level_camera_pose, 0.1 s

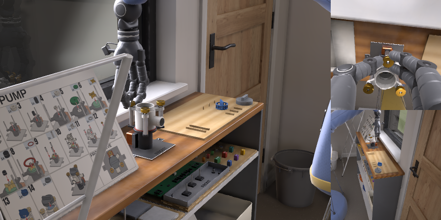R -103 423 1364, 0 100 0, 50 0 87, 11, tips 0 -17 176, 15 15 177, -15 19 178. Camera 1427, 0 32 95, 100 0 0
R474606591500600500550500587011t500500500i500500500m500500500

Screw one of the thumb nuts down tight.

R475606591500600500551500586011t500499500i500501500m500501500
